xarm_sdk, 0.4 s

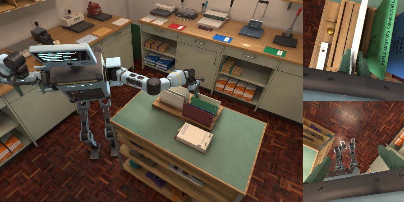R 382 -202 434, 0 0 -100, 0 -100 0, 110. L 235 866 126, 33 37 -87, 75 -67 0, 14. Base. Camera 1314 334 1166, -72 11 -69, 15 99 0
right.set_servo_cartesian([381.7, -201.9, 434.0, -180.0, 0.0, 0.0])
right.set_gripper_position(850)
left.set_servo_cartesian([235.5, 866.2, 125.8, -179.8, -29.9, 48.2])
left.set_gripper_position(109)
base.move(0.0, 0.0, 0.0)

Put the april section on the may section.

left.set_servo_cartesian([235.8, 866.2, 125.6, -179.8, -29.8, 48.2])
left.set_gripper_position(0)
